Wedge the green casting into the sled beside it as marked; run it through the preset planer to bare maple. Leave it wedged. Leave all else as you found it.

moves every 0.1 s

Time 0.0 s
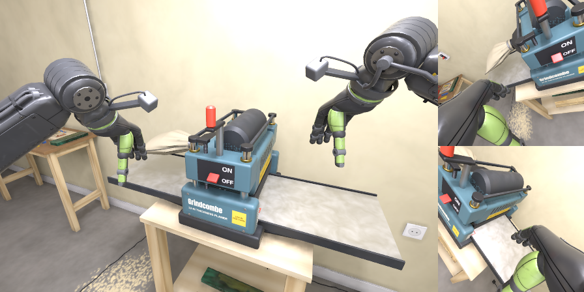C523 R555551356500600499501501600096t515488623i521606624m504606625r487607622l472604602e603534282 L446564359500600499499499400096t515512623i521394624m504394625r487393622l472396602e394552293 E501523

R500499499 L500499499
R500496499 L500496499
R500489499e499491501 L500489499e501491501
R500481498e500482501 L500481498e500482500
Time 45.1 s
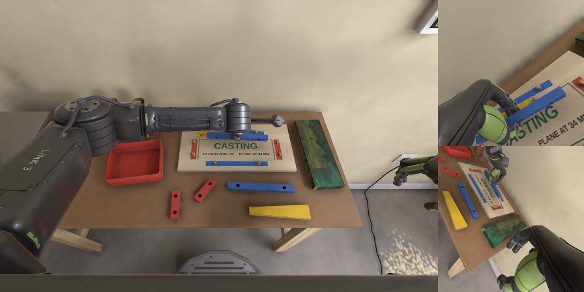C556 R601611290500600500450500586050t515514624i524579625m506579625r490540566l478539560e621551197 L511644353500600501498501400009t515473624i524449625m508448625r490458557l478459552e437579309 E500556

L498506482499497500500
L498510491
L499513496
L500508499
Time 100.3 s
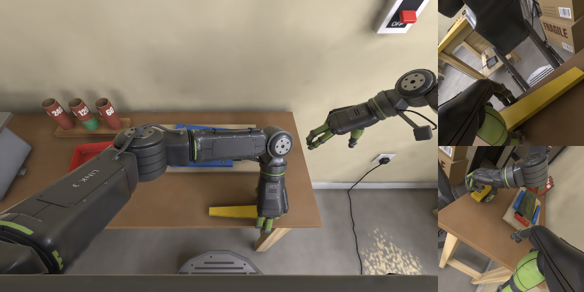C556 R577630334500600500400500501096t515488623i523606624m506606625r490541566l479539560e622559270 L525654293500600500502500600054t515488624i523418625m506419625r490460566l478461560e459590302 E500556

hold
Li501501500
Lt500495501i501505500m501504501
Li500501500
Lt500495500i499500500m500505500
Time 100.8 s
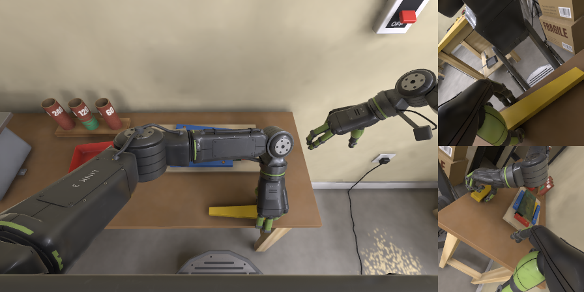C556 R577630334500600500400500501096t515488623i523606624m506606625r490541566l479539560e622559270 L525654293500600500502500600049t515484625i524421626m507420626r490460566l478461560e459590302 E500556

Lt500496500i500498500m500505500
Lt500496500m500506500
Lt500496500m500505500
Lt500496500m500505500
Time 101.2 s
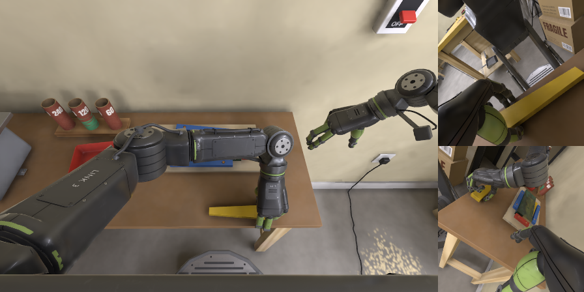C556 R577630334500600500400500501096t515488623i523606624m506606625r490541566l479539560e622559270 L525654293500600500502500600043t515481625i524419626m506426625r490460566l478461560e459590302 E500556

Lt500495500m500505500
Lm500505500
Lt500498500m500502500
Lt500491498i499505500m500504499r500500499l501500499
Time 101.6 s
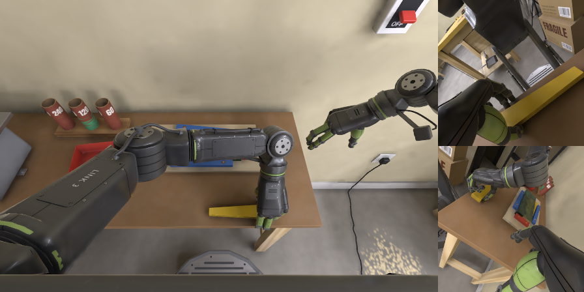C556 R577630334500600500400500501096t515488623i523606624m506606625r490541566l479539560e622559270 L525654293500600500502500600040t515479625i524419626m506430626r490460566l478461560e459590302 E500556

Lt501482495i499509499m499508497r500500497l501500497
Lt502475492i499512498m499512495
Lt501478493r500500497
Lt500479494i500507499m500516495r500500497l501500497
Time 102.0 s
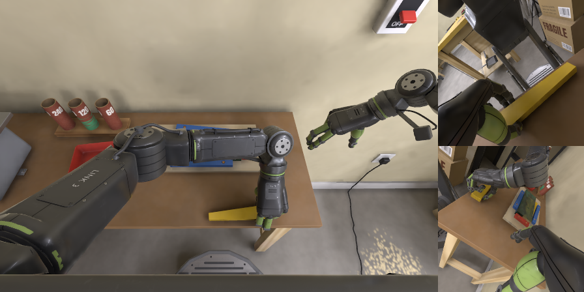C556 R577630334500600500400500501096t515488623i523606624m506606625r490541566l479539560e622559270 L525654293500600500502500600031t517474624i523427624m506429625r490460562l479461557e459590302 E500556

L500495499m500517495
L500490499r500500497
L499484499r500499497l500500498
L499481499
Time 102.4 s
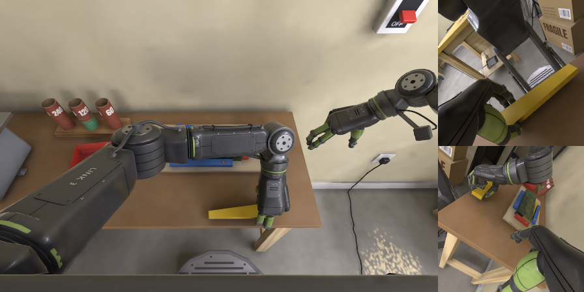C556 R577630334500600500400500501096t515488623i523606624m506606625r490541566l479539560e622559270 L525649293500600500502500600031t517474624i523428625m506429626r490460559l479461554e458589303 E500556

L499478499
L499479499t499479494r500499498l500499498
L499486499
hold
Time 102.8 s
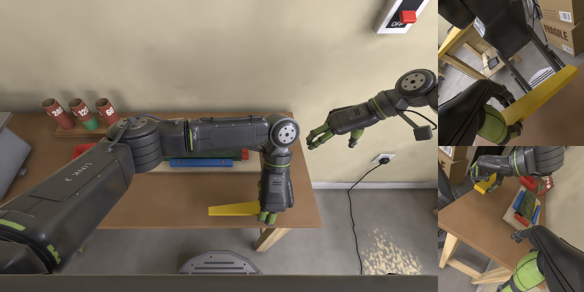C556 R577630334500600500400500501096t515488623i523606624m506606625r490541566l479539560e622559270 L525642293500600500502500600031t516475624i523428625m506429626r490459557l479460552e457586304 E500556

Lr499499499l500499499
hold
L499497499
L498489499i499505499r500498500l500499500
L495481501500498500500
